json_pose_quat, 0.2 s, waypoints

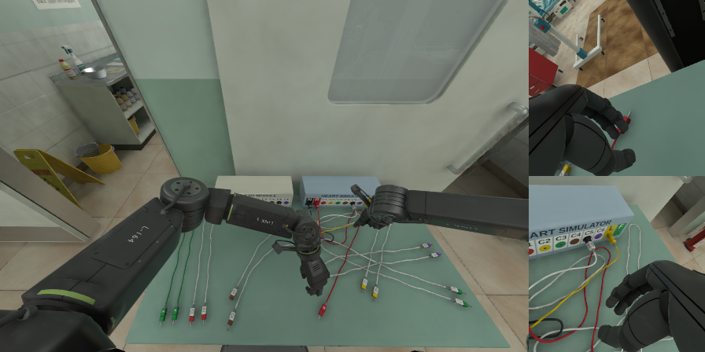R 433 -311 173, 1 30 -95, 48 -84 -26, 19, tips 12 23 105, 20 55 105, 5 55 106, -8 34 55, -18 33 49. L 281 -127 98, 6 2 -100, 90 43 6, 19, tips 12 -23 104, 20 -55 105, 5 -55 106, -8 -34 55, -18 -33 50. Base. Camera 135 -2 694, 70 1 -71, 1 -100 0
{"right": {"position": [0.433, -0.311, 0.173], "rotation": [0.145, -0.957, -0.246, -0.042], "gripper": 0.019, "thumb": [0.012, 0.023, 0.105], "index": [0.020, 0.055, 0.105], "middle": [0.005, 0.055, 0.106], "ring": [-0.008, 0.034, 0.055], "little": [-0.018, 0.033, 0.049]}, "left": {"position": [0.281, -0.127, 0.098], "rotation": [0.022, 0.533, 0.846, 0.024], "gripper": 0.019, "thumb": [0.012, -0.023, 0.104], "index": [0.020, -0.055, 0.105], "middle": [0.005, -0.055, 0.106], "ring": [-0.008, -0.034, 0.055], "little": [-0.018, -0.033, 0.050]}, "base": [0.000, 0.000, 0.000]}

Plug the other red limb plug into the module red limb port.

{"right": {"position": [0.434, -0.310, 0.172], "gripper": 0.020, "thumb": [0.012, 0.023, 0.104], "middle": [0.006, 0.056, 0.106]}, "left": {"position": [0.269, -0.162, 0.092], "rotation": [-0.020, 0.442, 0.896, 0.022], "thumb": [0.012, -0.024, 0.104], "ring": [-0.008, -0.034, 0.054]}}
